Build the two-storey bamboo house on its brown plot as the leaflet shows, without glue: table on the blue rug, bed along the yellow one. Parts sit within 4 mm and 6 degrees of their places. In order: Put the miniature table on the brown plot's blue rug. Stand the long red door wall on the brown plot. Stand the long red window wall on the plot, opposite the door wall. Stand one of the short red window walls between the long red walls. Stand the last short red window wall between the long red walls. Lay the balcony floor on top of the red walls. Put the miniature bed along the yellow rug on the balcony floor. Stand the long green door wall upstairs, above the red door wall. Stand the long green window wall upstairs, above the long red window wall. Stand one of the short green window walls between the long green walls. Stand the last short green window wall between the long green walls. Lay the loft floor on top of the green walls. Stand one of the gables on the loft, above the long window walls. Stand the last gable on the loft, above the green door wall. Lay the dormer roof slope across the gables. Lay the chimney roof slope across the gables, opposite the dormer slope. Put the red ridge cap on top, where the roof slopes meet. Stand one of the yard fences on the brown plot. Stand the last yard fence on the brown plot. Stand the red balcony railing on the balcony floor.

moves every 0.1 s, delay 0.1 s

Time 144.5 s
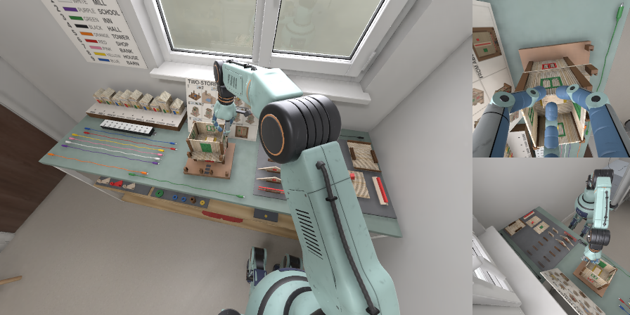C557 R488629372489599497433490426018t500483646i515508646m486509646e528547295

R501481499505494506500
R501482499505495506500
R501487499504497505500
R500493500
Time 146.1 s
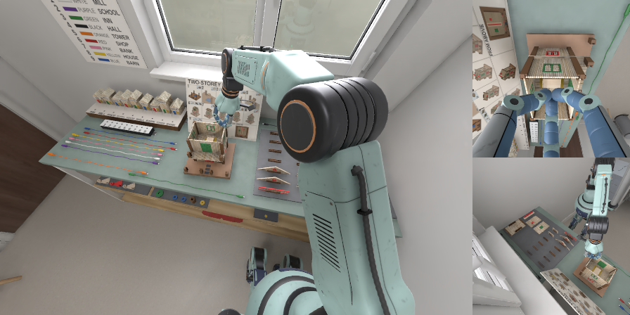C557 R488620372479598504441490420001t500493647i508505647m493505647e532540290

Rt500504498i496497497m504497497
Rt500506497i494496496m506496496
Rm506496496
hold
Rm506496497
R501499499500500501500
R503497497500500503500
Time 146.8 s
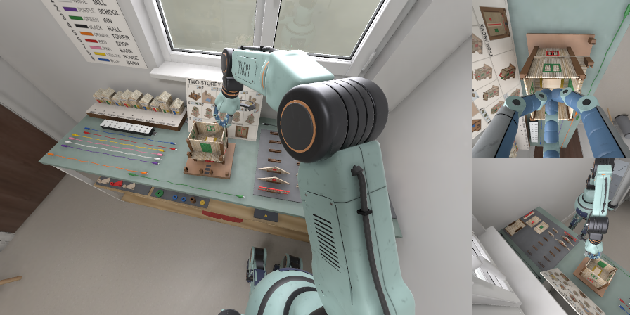C557 R488620371479598504441490419000t500493647i507504647m494504647e532539290

R504494497501500503500
R502490498
R500490500
hold
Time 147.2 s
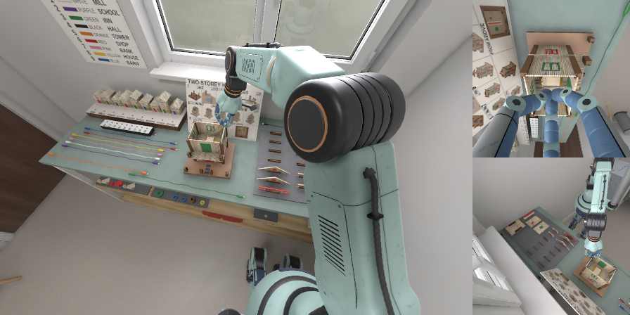C557 R489617371476597505442489419000t500493647i507504647m494504647e533537288

Rt500505498i495497498m506497497
hold
Ri495497497
R500501499499499501500
R501502499498498504500m505496497
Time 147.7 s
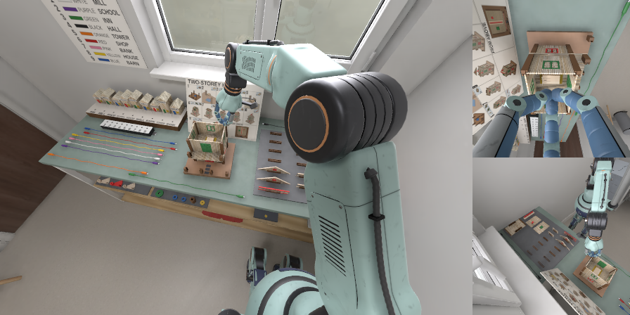C557 R489617371476597504442489419000t500494647i507504647m494505647e533537289

R501503499497497506500
R501504499498498505500t500504497
R499506500499499503500m505497497
R499507500
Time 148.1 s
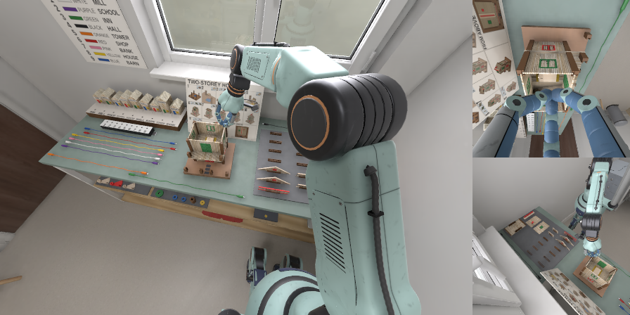C557 R489618370469595500446483418000t500493647i507504647m494504647e535538290

R500506500
hold
hold
hold
R500496500
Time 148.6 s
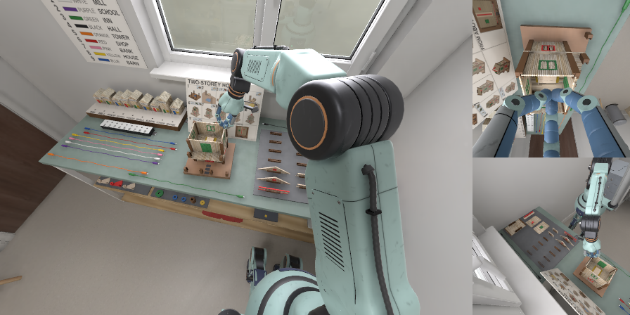C557 R489620370469595500446482418000t500493647i507504647m494504647e535539290

R500492500499499500500
R500490500499499499500
R500492501499499497500t500504498
R500496500
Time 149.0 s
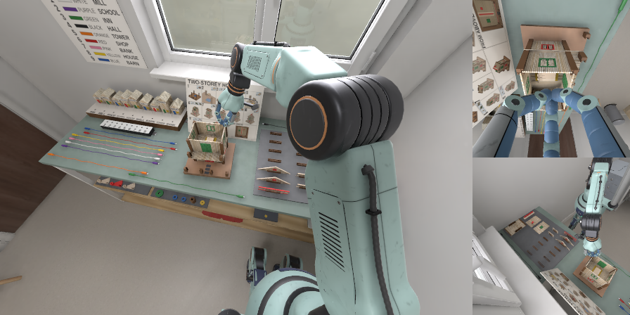C557 R489616370471596499446482417000t500493647i507504647m494504647e534539290

Ri495498497
R500500500
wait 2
R499502500498498503500
R499504500497497507500
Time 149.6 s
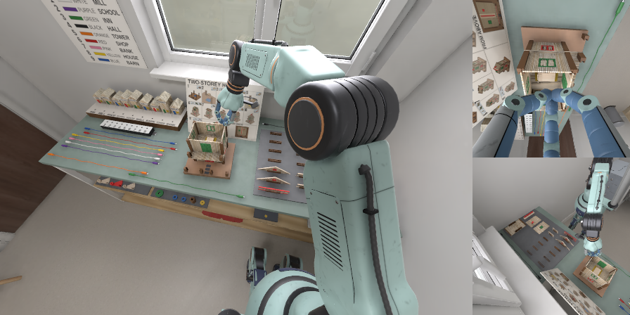C557 R489616370471596498447482417000t500493647i507504647m494504647e534540291

R500506500497497507500
R501506500498498506500
R500507500
R500508500499499501500m505498497
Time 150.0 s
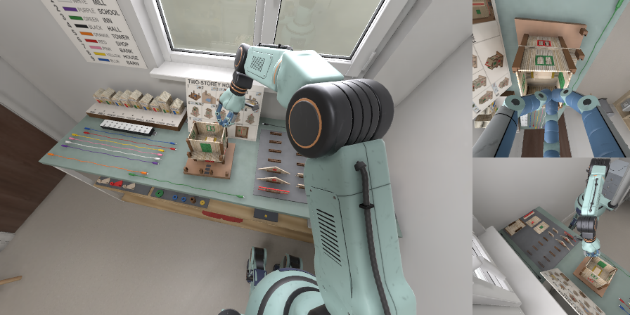C557 R489619370462592493452474416000t500493647i507504647m494504647e536542293

R500506500
R500502500500500500500
hold
hold
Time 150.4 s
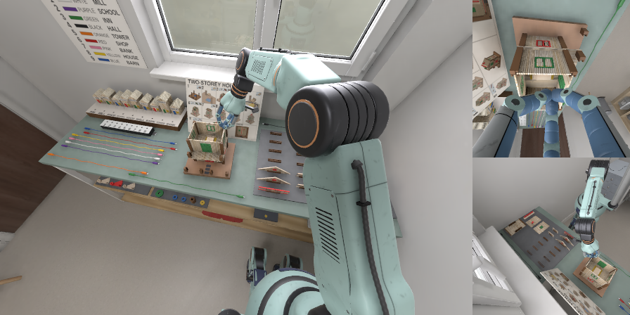C557 R489620370462592492453474416000t500493647i507504647m494505647e536542294

R500497500
R500494500500500501500
R500493500501501503500
R501495499502502503500
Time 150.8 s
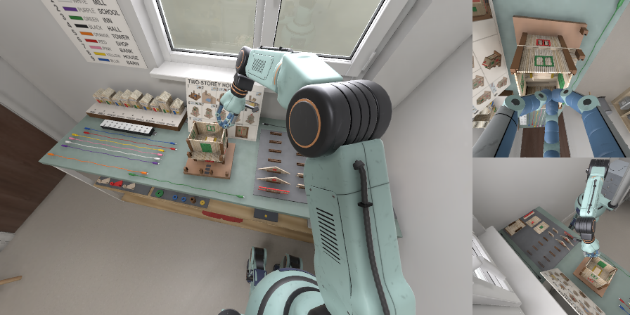C557 R488619370461592493453473416000t500493647i507504647m494505647e537541293

R501497499502502502500
hold
hold
hold
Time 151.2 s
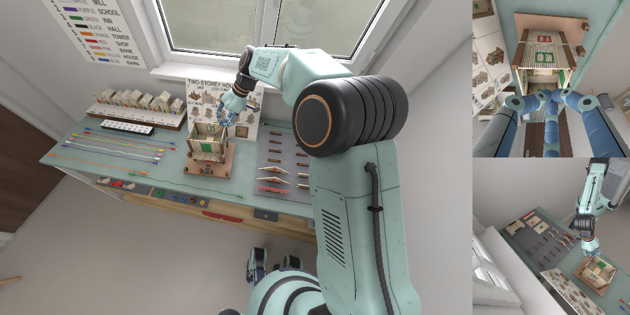C557 R489617370459591495452474416000t500493647i507505647m494505647e537539291

R500503500501500497500
R499506500502500495500
R499507500502501496500
R500508500501501498500
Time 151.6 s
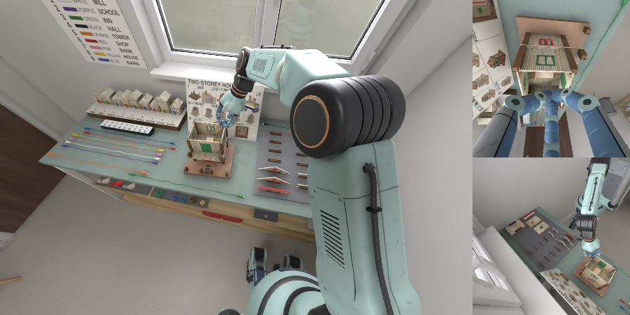C557 R489620370463593497450478416000t500493647i507505647m494505647e536539291

R500508500
R500507500500500499500
hold
hold
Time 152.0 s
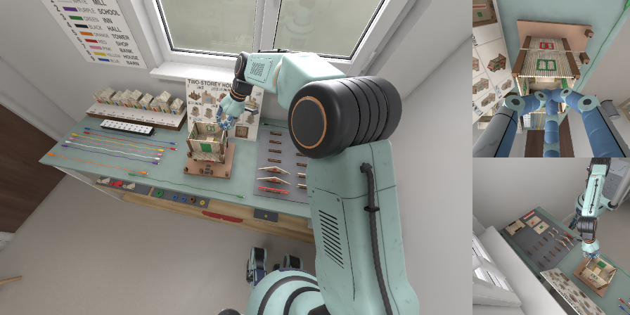C557 R489622370464593498449479416000t500493647i507505647m494505647e536540292

R500500500
hold
R500499500
R500493500
R500488500
R500490499502502499500
